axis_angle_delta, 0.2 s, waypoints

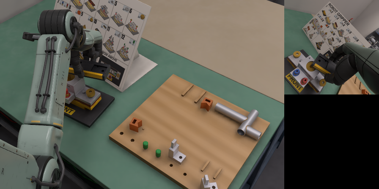R 650 163 159, 1 0 -100, 100 8 1, 46, tips 20 24 149, 31 89 150, 9 89 150, -14 51 67. Base. Camera 15 -265 819, 64 25 -73, 36 -93 -1

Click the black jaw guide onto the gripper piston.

position: -0.9 3.5 -0.1; rotation: 0.00 0.00 -1.00 9.0; gripper: 3.1; thumb: 0.3 3.2 -0.8; index: -0.1 -1.6 -0.3; middle: -0.1 -1.6 -0.5; ring: 0.0 -0.1 0.1
base: 0.0 0.0 0.0
